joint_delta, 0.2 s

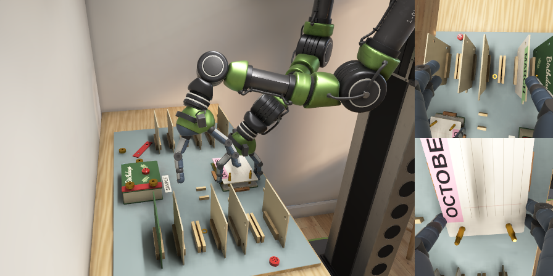R joints -42 -1 81 146 54 55, 420 13 862, 0 -4 -100, -100 -1 0, 104, tips 0 -60 146, 12 61 147, -12 61 147. L joints -17 14 88 150 78 4, 561 192 1024, -17 47 -87, 98 0 -20, 120, tips 0 69 146, 12 -68 147, -12 -68 146. Torso joints 817. Base. Camera 726 867 1484, -21 -85 -48, -97 23 1

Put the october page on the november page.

R500504480493487512485t500512502i500489502m500491502 L500500500500500500499t500500500i500500500m500500500 B500500500
